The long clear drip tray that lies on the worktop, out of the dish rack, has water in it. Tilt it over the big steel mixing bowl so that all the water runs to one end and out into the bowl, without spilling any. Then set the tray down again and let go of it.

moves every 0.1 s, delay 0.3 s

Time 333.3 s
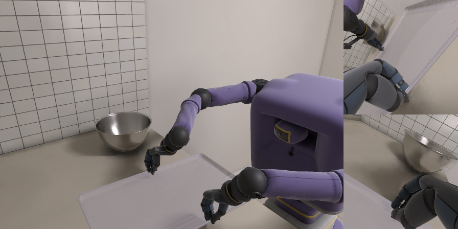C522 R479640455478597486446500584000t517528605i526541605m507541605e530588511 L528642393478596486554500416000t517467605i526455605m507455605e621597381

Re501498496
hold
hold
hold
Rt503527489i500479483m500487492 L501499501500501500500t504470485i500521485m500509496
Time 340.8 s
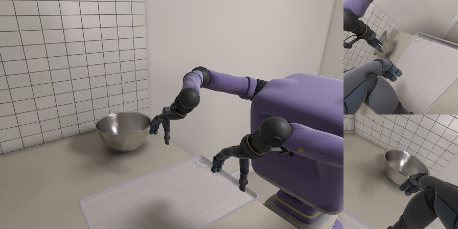C522 R487608463478596486446500584083t517489604i526592607m507592607e530567523 L539609399478597486554500416083t517511604i526408607m507408607e630581373

hold
hold
hold
hold
hold
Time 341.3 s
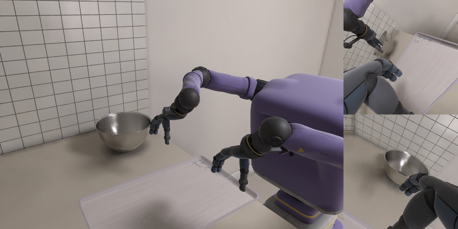C522 R487608463478596486446500584083t517489604i526592607m507592607e530567523 L539609399478597486554500416083t517511604i526408607m507408607e630581373

hold
hold
hold
hold
hold
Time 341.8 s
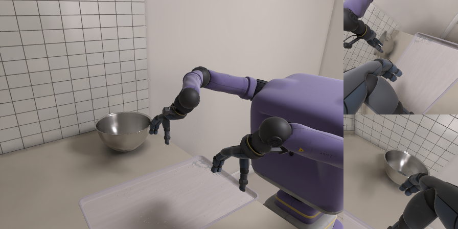C522 R487608463478596486446500584083t517489604i526592607m507592607e530567523 L539609399478597486554500416083t517511604i526408607m507408607e630581373

hold
hold
hold
hold
hold
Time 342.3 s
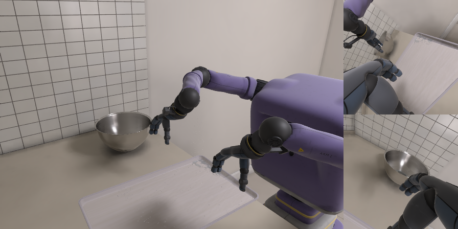C522 R487608463478596486446500584083t517489604i526592607m507592607e530567523 L539609399478597486554500416083t517511604i526408607m507408607e630581373

done
